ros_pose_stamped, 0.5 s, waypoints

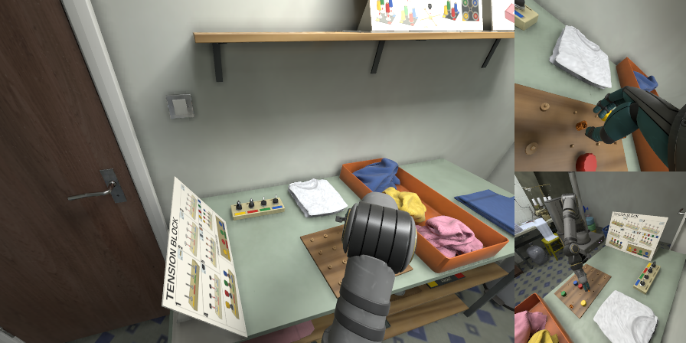R 459 -339 867, 0 0 -100, 86 -52 1, 26, tips 12 20 104, 20 59 106, 5 59 105. Base. Camera 25 134 1482, 80 -22 -56, -27 -96 0
pose: {position: {x: 0.4595, y: -0.3386, z: 0.8669}, orientation: {x: 0.871, y: 0.491, z: 0.001, w: 0.002}}
gripper: {position: 0.0263}
thumb: {thumb_x: 0.0125, thumb_y: 0.0197, thumb_z: 0.1044}
index: {index_x: 0.0198, index_y: 0.0586, index_z: 0.1057}
middle: {middle_x: 0.0054, middle_y: 0.0586, middle_z: 0.1053}
base: {forward: 0.0000, left: 0.0000, turn_left: 0.000}

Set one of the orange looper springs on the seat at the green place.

pose: {position: {x: 0.4608, y: -0.3371, z: 0.8248}, orientation: {x: 0.871, y: 0.491, z: 0.001, w: 0.002}}
gripper: {position: 0.0264}
thumb: {thumb_x: 0.0126, thumb_y: 0.0191, thumb_z: 0.1044}
index: {index_x: 0.0198, index_y: 0.0587, index_z: 0.1057}
middle: {middle_x: 0.0053, middle_y: 0.0586, middle_z: 0.1053}
